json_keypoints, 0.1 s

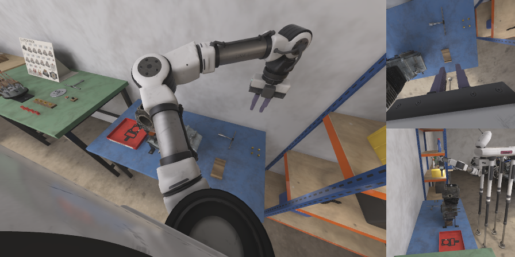R 696 -66 457, 0 1 -100, 0 -100 -1, 25. Base. Head 21 50. Camera 242 28 792, 60 23 -77, 36 -93 0
{"arm": {"points": [695.5, -67.2, 577.3, 695.9, -43.6, 457.6, 695.9, -88.1, 457.1]}, "base": [0.0, 0.0, 0.000], "head": [0.371, 0.872]}

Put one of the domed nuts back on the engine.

{"arm": {"points": [714.8, -103.8, 531.4, 715.8, -80.8, 411.5, 715.7, -125.3, 411.2]}, "head": [0.373, 0.871]}
